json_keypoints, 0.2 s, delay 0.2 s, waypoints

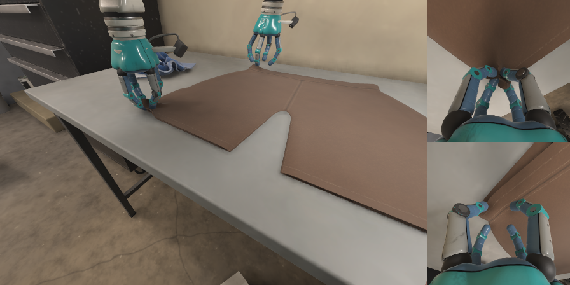R 611 -483 843, 5 -1 -100, -48 88 -3, 51, tips 0 -33 124, 33 0 123, 0 31 124, -32 0 124. L 519 -71 814, 0 0 -100, -89 -46 0, 5, tips 0 11 123, 12 0 122, 0 -7 123, -10 0 123. Base. Head -29 40. Camera 152 -41 978, 67 -37 -64, -48 -88 0
{"right": {"points": [605.0, -482.8, 962.9, 628.1, -514.5, 844.1, 594.1, -452.4, 842.0], "thumb": [0.0, -33.1, 123.7], "index": [33.5, 0.0, 123.4], "middle": [0.0, 31.2, 124.2], "ring": [-31.6, 0.0, 124.3]}, "left": {"points": [519.0, -70.2, 933.8, 508.0, -76.3, 813.8, 529.8, -64.9, 813.8], "thumb": [0.0, 11.4, 122.6], "index": [11.6, 0.0, 121.6], "middle": [0.0, -6.5, 123.0], "ring": [-10.2, 0.0, 123.0]}, "base": [0.0, 0.0, 0.000], "head": [-0.501, 0.698]}

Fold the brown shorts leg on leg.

{"right": {"points": [609.3, -481.8, 962.9, 633.0, -517.5, 844.0, 594.7, -447.8, 842.1], "thumb": [0.0, -36.4, 123.0], "index": [36.5, 0.0, 123.5], "middle": [0.0, 36.6, 123.5], "ring": [-36.9, 0.0, 123.3]}, "left": {"points": [520.5, -69.0, 930.0, 511.5, -73.8, 810.0, 529.2, -64.5, 810.0], "thumb": [0.0, -12.4, 105.5], "index": [-18.4, 0.0, 97.3], "middle": [0.0, 26.1, 93.3], "ring": [25.2, 0.0, 93.6]}, "base": [1.1, 0.0, 0.001], "head": [-0.499, 0.699]}
